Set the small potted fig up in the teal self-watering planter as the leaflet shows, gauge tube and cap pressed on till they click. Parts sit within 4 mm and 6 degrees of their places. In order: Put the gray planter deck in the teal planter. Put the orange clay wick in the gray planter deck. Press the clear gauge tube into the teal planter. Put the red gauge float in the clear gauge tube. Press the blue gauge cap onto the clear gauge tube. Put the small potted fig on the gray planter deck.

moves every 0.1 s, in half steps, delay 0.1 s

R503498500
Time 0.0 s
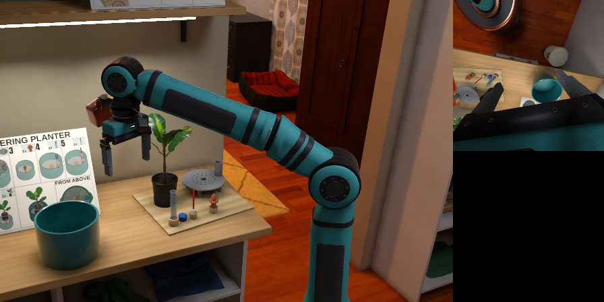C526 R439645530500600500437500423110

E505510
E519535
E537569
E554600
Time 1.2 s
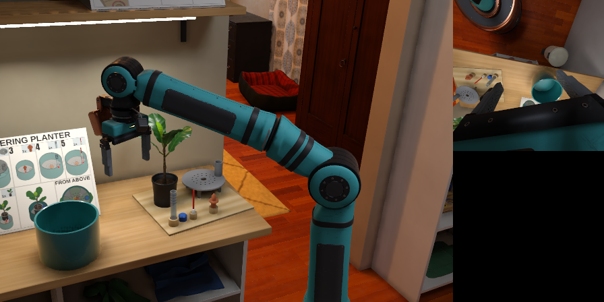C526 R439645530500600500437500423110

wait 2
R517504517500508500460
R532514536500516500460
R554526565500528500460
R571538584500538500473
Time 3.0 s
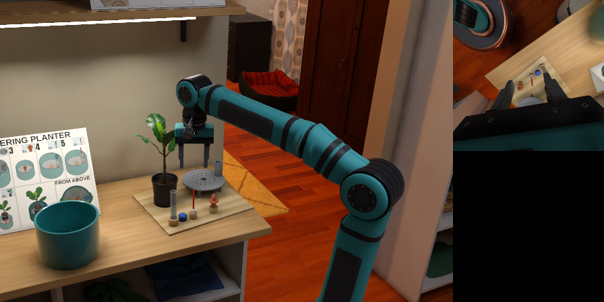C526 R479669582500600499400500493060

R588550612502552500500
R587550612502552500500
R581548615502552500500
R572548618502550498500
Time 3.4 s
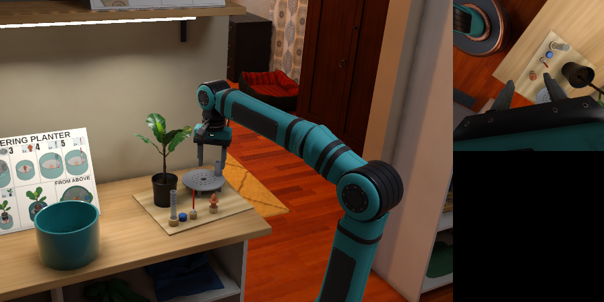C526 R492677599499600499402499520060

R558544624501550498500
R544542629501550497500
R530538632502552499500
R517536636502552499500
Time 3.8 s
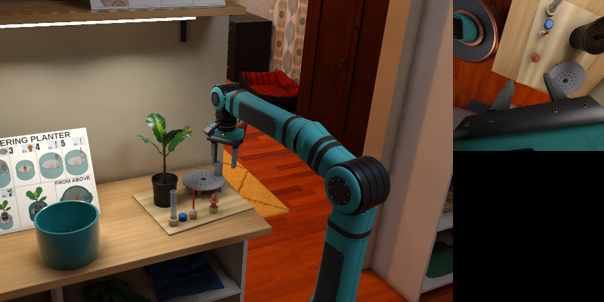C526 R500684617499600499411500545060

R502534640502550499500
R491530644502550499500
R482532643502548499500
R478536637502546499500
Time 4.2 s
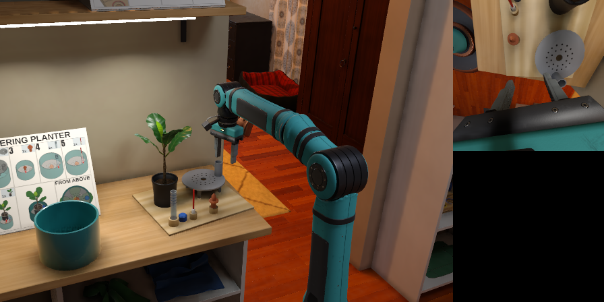C526 R501690639500600499426500567060

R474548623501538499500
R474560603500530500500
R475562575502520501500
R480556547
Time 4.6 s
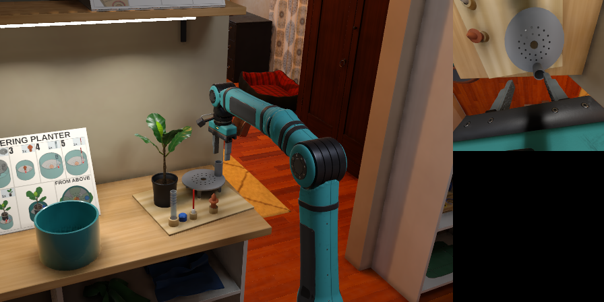C526 R497698658500600499441501581060

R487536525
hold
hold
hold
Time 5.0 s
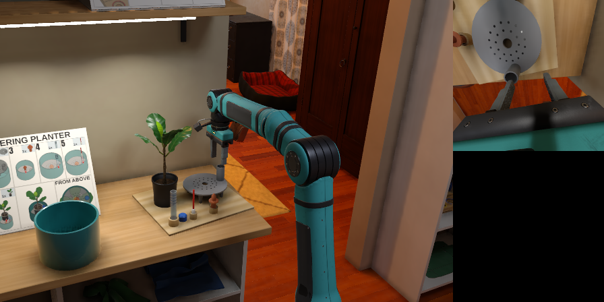C526 R495704663499600500444500583060

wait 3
R501496496
hold
hold
R512476493
R522460488
R536462464
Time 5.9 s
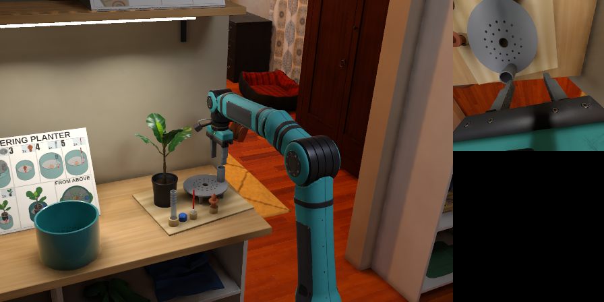C526 R495703663499600500444500583060

R539480442
R528508437
R512526450
R500528471
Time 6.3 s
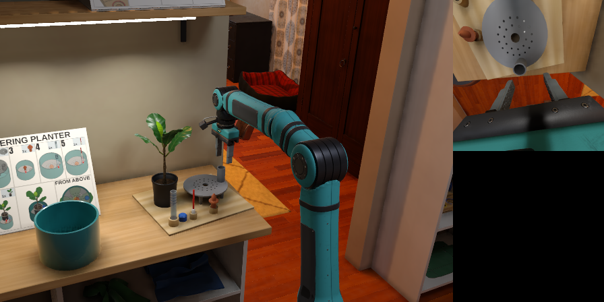C526 R500700656499600500444499583060

R497518486
hold
hold
hold
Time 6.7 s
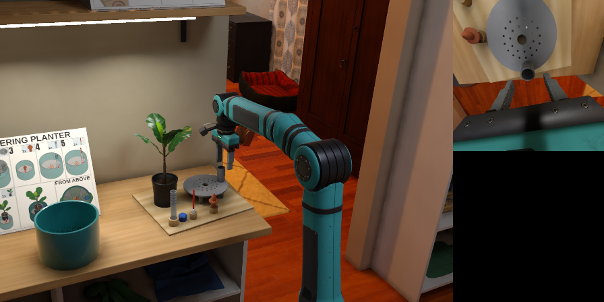C526 R500703653499600500444500583060

hold
R493516493
R488534489
R482548488
R482550488
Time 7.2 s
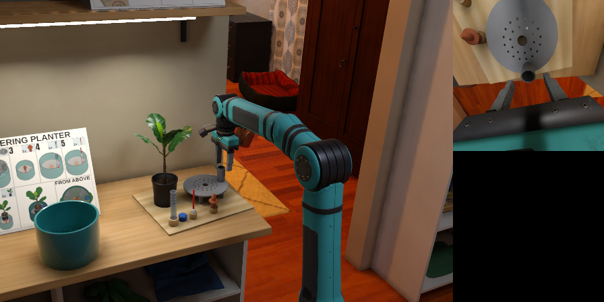C526 R500705653499600500444500583060

R486536488
hold
hold
hold
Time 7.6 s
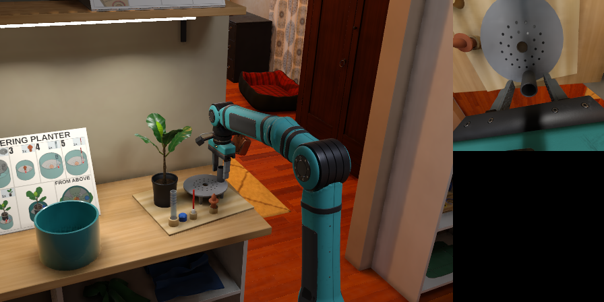C526 R497712651500600500444500583060

hold
R501498498500500500460
R501498498500500500460
R501498498500500500460
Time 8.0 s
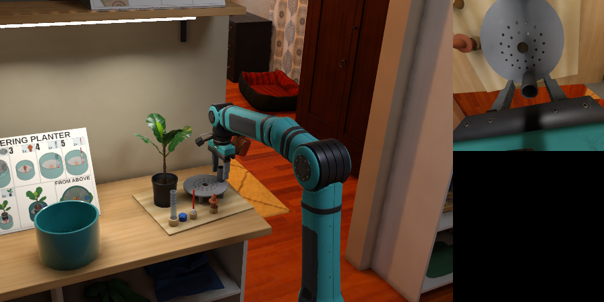C526 R497712651499600500444500583048

R499496497500500500463
hold
R499496497
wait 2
R508474503
R514450507
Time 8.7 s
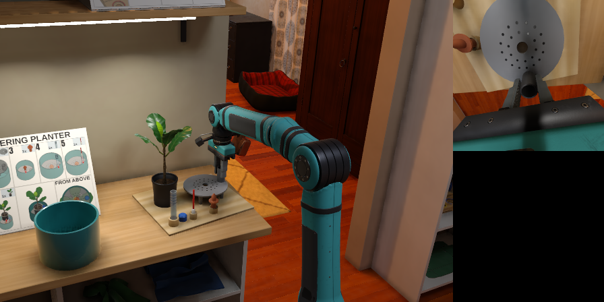C526 R497712651500600500444500583029

R519420511
R519400508
R512384496
R506380480
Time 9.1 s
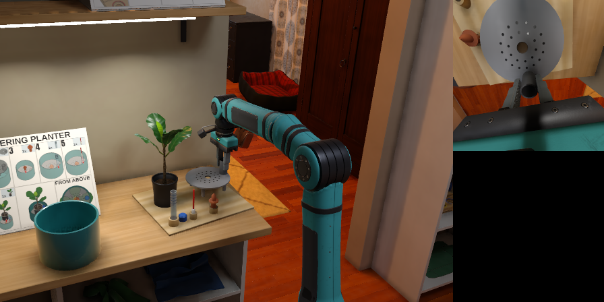C526 R499703653499600500444500583029

R504388445
R501404409
R501418380500502500500
R500428365
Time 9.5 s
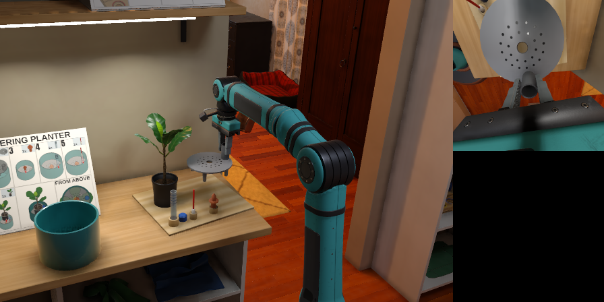C526 R500686647500600500444500583029

R497434358
R490438356500502500500
R478444356
R462450358499504502500
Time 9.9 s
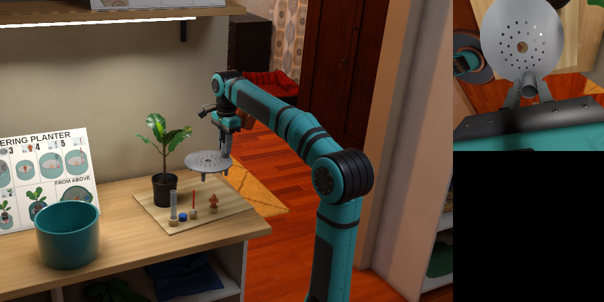C526 R500676626500600501445500583029

R444458363
R426466368497504501500
R409474378
R395482389497504501500
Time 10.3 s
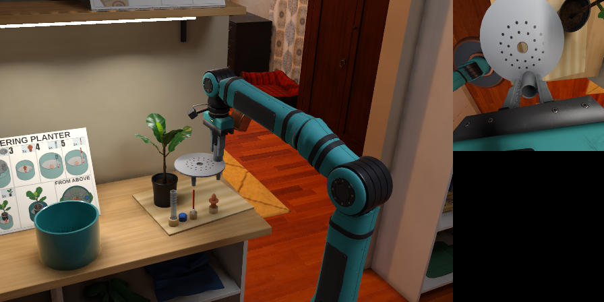C526 R493669605500600501446499584029

R384490399
R377496407499504502500
R370500413499504502500
R365502418
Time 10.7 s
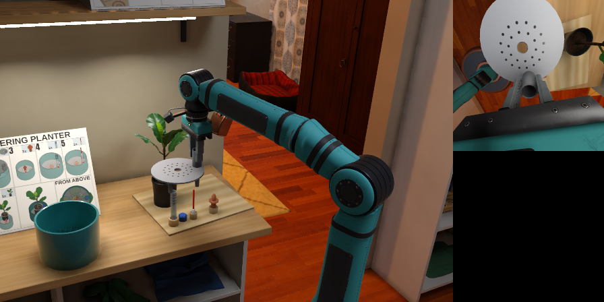C526 R476667589501600501448500585029

R362504422499504502500
R361508429
R358510433499504502500
R355512439
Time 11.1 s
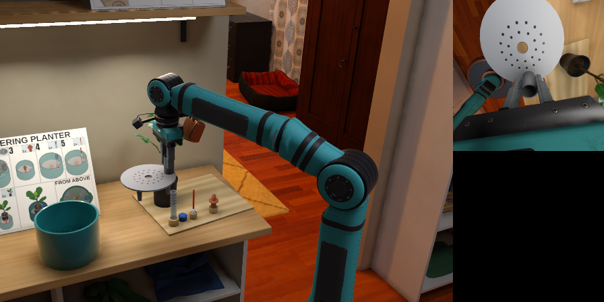C526 R455668578501600501450500587029

R354514444499504502500
R352516448
R352520453
R351520456499502502500
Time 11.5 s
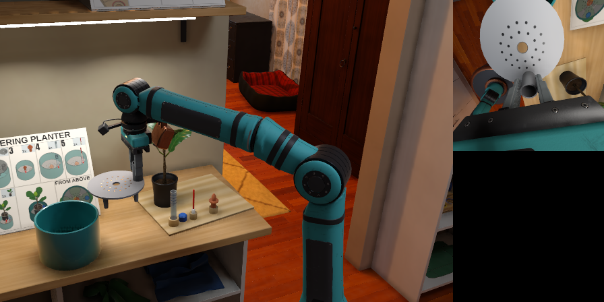C526 R433670569501600501451500587029

R354520458499504502500
R364520462
R394526470
R427530479
